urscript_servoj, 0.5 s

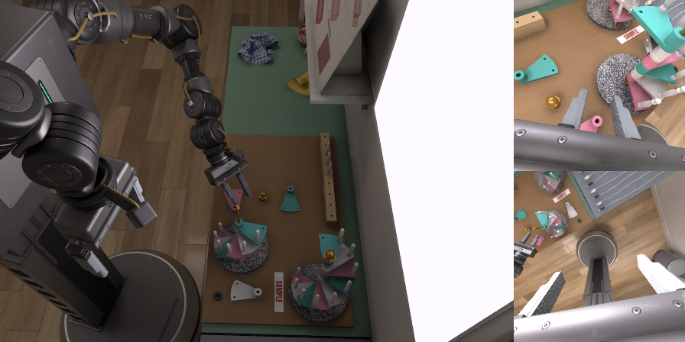R joints 155 14 -125 127 -40 41 -158, 369 -117 575, 0 0 -100, 0 -100 0, 110. L joints 17 57 -68 112 -3 -32 54, 419 259 106, 56 -37 -74, -55 -84 1, 36. Torso joints 921. Base. Camera 651 -322 1140, -17 54 -82, 96 29 -1
servoj([2.6975, 0.2472, -2.1778, 2.2157, -0.6916, 0.7233, -2.7531]) # right
rq_move(0) # right
servoj([0.2916, 0.9924, -1.1924, 1.9575, -0.0539, -0.5550, 0.9508]) # left
rq_move(171) # left
set_torso([0.921])
set_base([0.000, 0.000, 0.0000])

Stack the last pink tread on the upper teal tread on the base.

servoj([2.6972, 0.2456, -2.1773, 2.2155, -0.6916, 0.7226, -2.7521]) # right
servoj([0.0993, 0.8644, -1.1848, 1.8979, 0.3241, -0.6954, 0.8308]) # left
set_base([0.000, 0.000, 0.0006])
